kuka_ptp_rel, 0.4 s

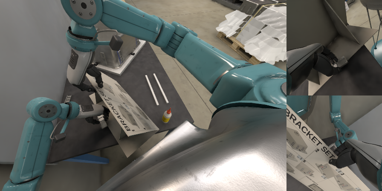R joints 90 23 -61 108 91 -94 -15, 424 -44 1027, 10 -25 -96, -9 96 -26, 0, tips 16 40 124, 22 52 125, 4 53 125. L joints 40 13 -37 106 58 -92 -38, 414 16 831, -1 0 -100, 4 100 0, 21, tips 15 -28 125, 21 -63 126, 4 -64 125. Torso joints 257. Base. Head -35 55. Camera 147 -41 1301, 47 -33 -82, -57 -82 0

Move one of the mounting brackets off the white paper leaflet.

R: PTP_REL {A1 1.07, A2 5.16, A3 3.23, A4 1.53, A5 3.79, A6 -2.52, A7 -1.38}
L: PTP_REL {A1 5.68, A2 1.35, A3 2.63, A4 4.83, A5 6.07, A6 -6.18, A7 6.36}
L: GRIP(6.8)
